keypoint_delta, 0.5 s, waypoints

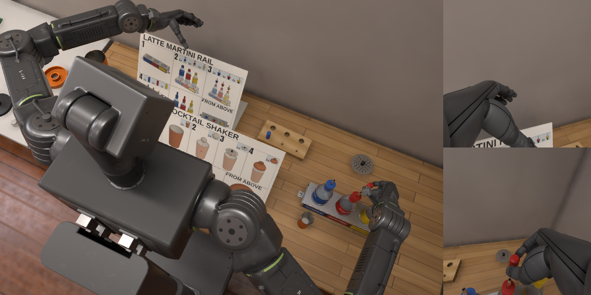R 418 960 321, -27 84 47, 86 0 50, 3, tips 14 28 104, 14 51 106, 6 37 54, -8 36 48, -18 35 44. L -89 833 767, 70 64 -31, -41 0 -91, 81, tips 13 10 103, 18 -89 104, 3 -90 105, -11 -90 102, -23 -88 86. Base. Camera 1243, 0 91 42, 100 0 0

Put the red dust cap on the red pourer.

R496533503507502500500502495t501509498i501490497m500500500r500499500l500500500 L500500500500500500500500500t500500500l499500500 B500500500
